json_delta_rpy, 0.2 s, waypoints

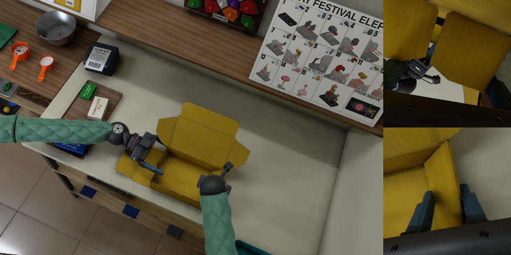R 780 -306 50, 38 9 -92, 24 -97 1, 38. L 744 -114 69, 20 -97 -14, 97 22 -12, 103. Camera 350 -406 1281, 41 22 -89, 60 -80 8

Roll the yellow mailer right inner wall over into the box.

{"right": {"position": {"x": 7.1, "y": -6.4, "z": -18.2}, "rotation": {"roll": 1.1, "pitch": -3.4, "yaw": 0.0}, "grip": 0.18}, "left": {"position": {"x": -0.4, "y": -0.6, "z": -5.4}, "rotation": {"roll": 0.4, "pitch": -1.0, "yaw": 0.1}, "grip": 0.92}}
